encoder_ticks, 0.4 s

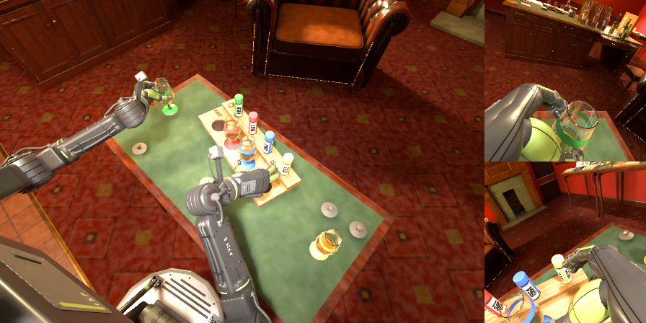R joints 23 14 -43 114 -27 -90 122, 536 -105 964, 73 32 -60, 41 -91 0, 82, tips 15 -2 125, 24 95 125, 6 95 125, -10 40 66, -22 40 59. L joints 32 33 -33 92 -12 -72 132, 643 324 945, 80 -15 -58, -18 -98 0, 47, tips 15 -12 124, 24 -74 125, 6 -76 125, -10 -43 56, -22 -42 51. Torso joints 463. Base. Camera 189 -252 1578, 47 26 -85, 50 -87 1
2311,2208,1563,3349,1737,1019,3434,82,15,-2,125,24,95,125,6,95,125,-10,40,66,-22,40,59,2411,2420,1670,3095,1915,1232,3549,47,15,-12,124,24,-74,125,6,-76,125,-10,-43,56,-22,-42,51,463,0,0,2048

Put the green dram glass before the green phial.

2230,2317,1641,3497,1753,960,3442,82,15,-2,125,24,95,125,6,95,125,-10,40,66,-22,40,59,2444,2370,1636,3068,1910,1248,3528,33,17,-31,122,23,-64,124,6,-66,123,-10,-44,55,-21,-42,51,462,0,0,2048
